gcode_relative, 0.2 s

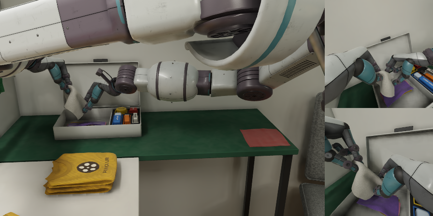R 879 251 88, 27 60 -75, 96 -23 16, 20, tips 21 30 153, 23 86 155, 9 54 93. L 880 314 171, 2 -41 -91, -84 48 -24, 0, tips 20 -46 154, 25 -65 155, 9 -56 78. Base. Camera -345 500 519, 84 -41 -35, -44 -90 -1

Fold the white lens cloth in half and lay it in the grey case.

T1 G91 G1 X-0.1 Y0.5 Z0.5 A0.0 B0.0 C0.0 S19.2
T1 M100 (thumb) 0.0 2.7 0.5
